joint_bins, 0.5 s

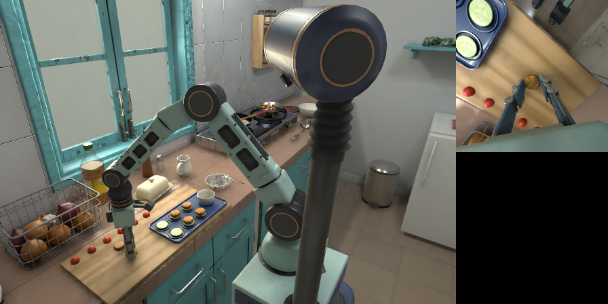R joints -11 35 14 102 -11 45 -23, 493 181 44, 0 -1 -100, -80 60 0, 38. Torso joints 319. Base. Camera -209 618 750, 52 -74 -42, -82 -58 0

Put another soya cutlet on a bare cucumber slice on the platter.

155 114 129 131 133 138 99 70 128 128 128 128
